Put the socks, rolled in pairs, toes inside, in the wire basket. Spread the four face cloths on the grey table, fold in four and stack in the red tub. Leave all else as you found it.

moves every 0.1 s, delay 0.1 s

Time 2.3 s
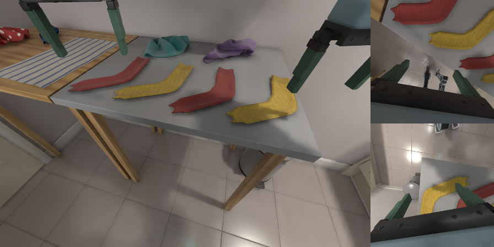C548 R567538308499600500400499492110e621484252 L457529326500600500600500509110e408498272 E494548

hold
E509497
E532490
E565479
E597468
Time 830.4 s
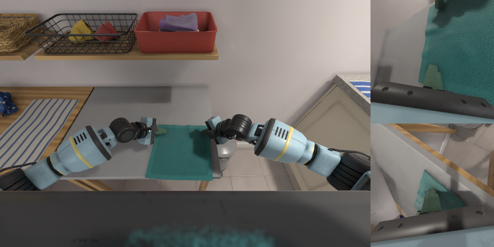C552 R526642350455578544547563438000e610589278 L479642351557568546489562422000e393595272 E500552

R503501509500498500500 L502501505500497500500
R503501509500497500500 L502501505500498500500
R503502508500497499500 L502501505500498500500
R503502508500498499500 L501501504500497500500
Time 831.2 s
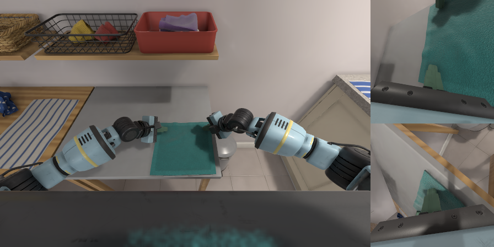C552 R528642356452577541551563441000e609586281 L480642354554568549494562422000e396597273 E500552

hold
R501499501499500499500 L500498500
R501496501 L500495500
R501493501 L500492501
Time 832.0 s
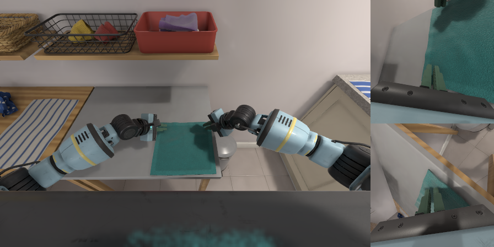C552 R529638355452578541550562440007e611585281 L479637354554568550494562422009e395596272 E500552

R503490484500507508508 L495491485503500499509
R503490479500508510500 L495491481504500498500
R505490476500509511506 L494491478504500498506
R505490474500510512500 L494491476504500498500
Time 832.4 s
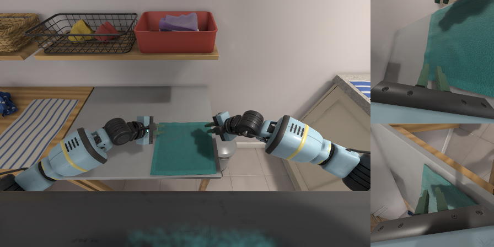C552 R531634348448572546536568436018e618586274 L477633347555565553495565424017e389596267 E500552

R505491473501510513505 L494492474504500498506
R504492472501509512500e515508468 L495493474505500497500
R504493472500509511506 L496494474505501497506
R503495473500508509500 L496496474504501498500
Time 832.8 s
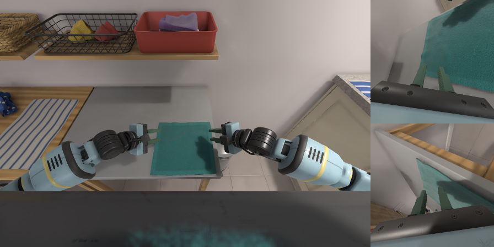C552 R533630337443561555514573433029e625590260 L474629336557559557498570429029e383596257 E500552

R501497475501505507505e503515466 L498497476504500498505
R501499476503502504500e500516466 L499499477504500499500
R501502474504501502506e499514466 L500502475504500499505
R501504473505500501500e498513463 L500505474504501499500
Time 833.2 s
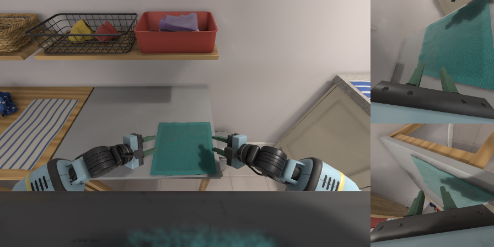C552 R533628325442554561501575434040e627595245 L473628325559554560499575434040e378596247 E500552

R500506472505499501505e495513459 L500507472505501500505
R500508471504499501500e493512457 L499508471505501500500
R500508472504500500505e490512455 L500508471504501499506
R501509473504500500500e487510454 L500509473504500499500
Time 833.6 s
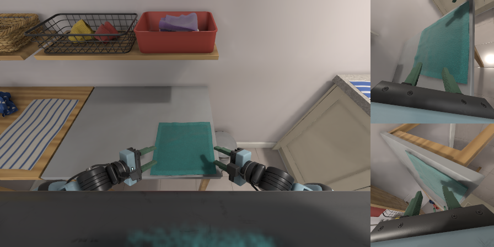C552 R533630312440549564500579439051e625601228 L473631313560549563499579439050e377597235 E500552

R500509475504499500505e487507457 L500509474504500499505
R501509477503500500500e489503463 L500509477503501500500
R501507481502500501505e491501471 L500507482502501500505
R500505488 L500505487502500500500
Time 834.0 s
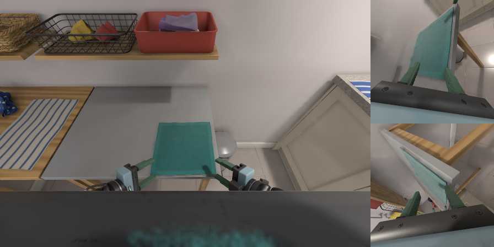C552 R533634301440545566500583444061e620604209 L473634301562545565499583444061e377598222 E500552

R499504492501500500500 L500504492
L501502496
R500501499
hold
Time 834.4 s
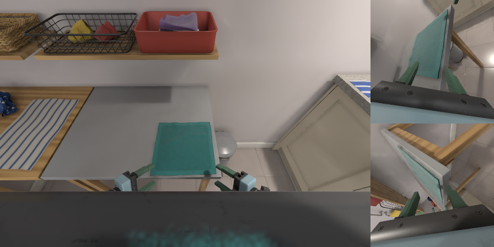C552 R533636297439544566500584445066e618603203 L473636297562544565499584445066e378598216 E500552

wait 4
R499501500 L500501500
R498502499e494502495 L499502500
R497505498e492504493 L499504499500500499500
R497507497e492504493 L500506498
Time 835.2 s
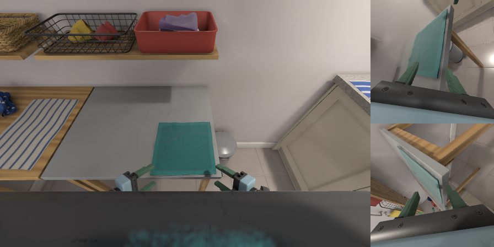C552 R533636297439544566500584445066e617604203 L473636297562544565499584445066e378598216 E500552

R496508497e491505493 L500508497
R495507498e490505493 L500508497501500500500
R495509497500500501500e491505494 L500509497
R495509497e491504494 L499509498
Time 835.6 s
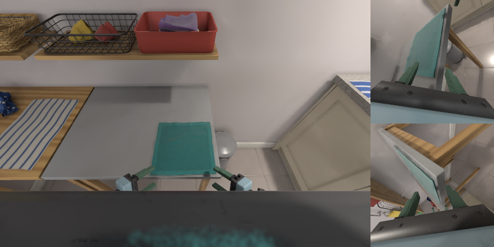C552 R531640296439544566500584445066e613606200 L473640296562543566500584446066e379599214 E500552

R496508498e491504495 L500508498
R496507499 L500507498
R497508501 L500508499
R497505503e492505499 L500505501
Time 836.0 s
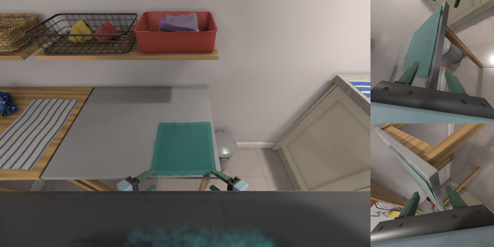C552 R529644294439543566499584445066e609608198 L473643295562543566500584446066e381600212 E500552

R497505505 L500505503
R497505505 L500505504
R498504507 L501504506
R499503508e492505502 L501503507
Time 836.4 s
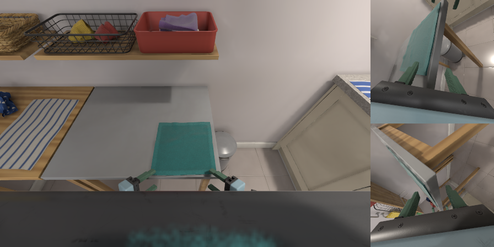C552 R528646296439543566500584445066e607610198 L473646296562543566500584446066e381601213 E500552

R499503507 L500503505
R499502505 L500502503
hold
hold
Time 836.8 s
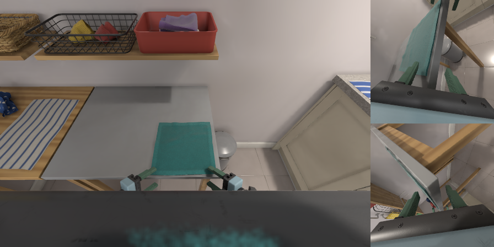C552 R527647300439543566499584445066e604612200 L473647298562543566500584446066e382602215 E500552

R500500500
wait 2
L500501500
L500502500
L500503500
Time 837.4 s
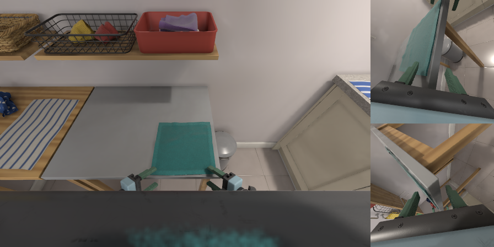C552 R527647300439543566499584445066e604612200 L473647299562543566500584446066e382602215 E500552

L500504500
L500505500
L500506499
L500506499
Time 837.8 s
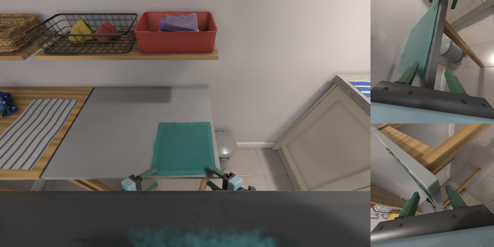C552 R527647300439543566499584445066e604612200 L473649299562543566500584446066e383603215 E500552

L500506500
L500506500
L500500500
hold
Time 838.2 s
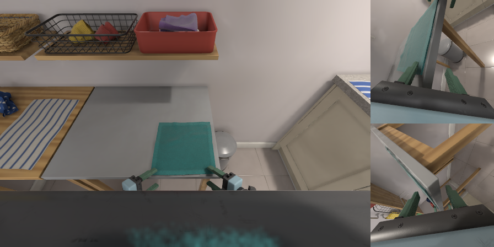C552 R527647300439543566499584445066e604612201 L473650299562542566500585447067e384604214 E500552

hold
hold
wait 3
R500501500
R500502500e496501497
